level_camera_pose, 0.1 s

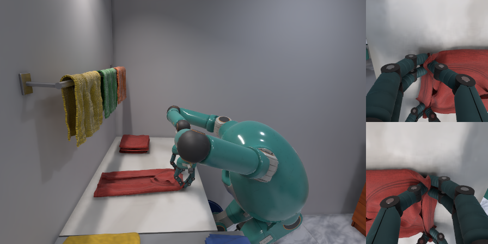R 11 551 952, -4 100 -5, 98 5 19, 0, tips 0 -7 146, 12 8 147, -12 8 147. L 38 548 820, -6 100 4, -98 -5 -18, 0, tips 0 9 146, 12 -6 147, -12 -6 147. Base. Camera 1356, 2 29 96, 100 -6 0
R503638488496600495598505519000t500500500i500500500m500500500 L509637455494600504402495482000t500500500i500500500m500500500 B500500500

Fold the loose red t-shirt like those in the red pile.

R502633488496600495598505519000t500529482i500478488m500476487 L509633455494600504402495482000t500472482i500522488m500524487
